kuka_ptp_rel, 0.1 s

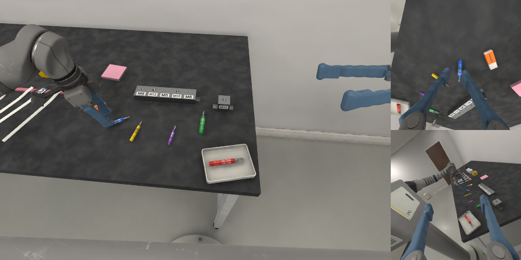R joints 14 38 24 119 -96 116 -57, 387 -248 295, 9 98 -19, 92 -15 -35, 124. L joints 58 62 -61 114 -133 105 126, 477 291 57, 7 -16 -99, 93 37 1, 28. Camera 91 2 565, 56 2 -83, 3 -100 0

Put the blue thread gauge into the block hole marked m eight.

L: PTP_REL {A1 -0.19, A2 -0.09, A3 -0.03, A4 -0.27, A5 -0.20, A6 -0.03, A7 0.65}
